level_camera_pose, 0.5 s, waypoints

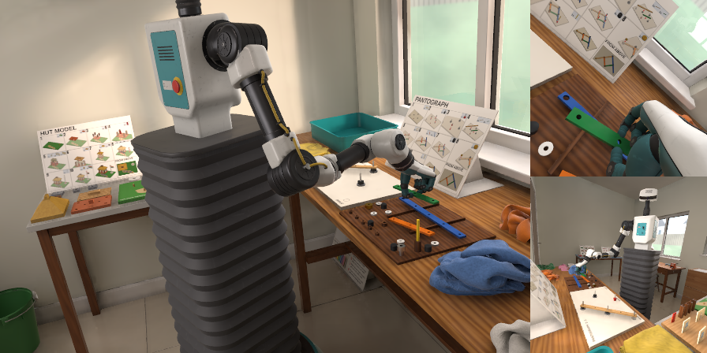R 377 555 1219, 0 100 2, 91 -1 41, 6, tips 17 31 107, 19 61 108, 7 45 63, -10 41 57, -22 41 52. Base. Camera 634, -4 34 94, 99 12 0
R594639555500600502591499541006t500500500i500500500m500500500r500500500l500500500 B500500500

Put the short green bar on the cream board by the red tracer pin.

R578639564500600500589500545000t500507497i501491496l501500500
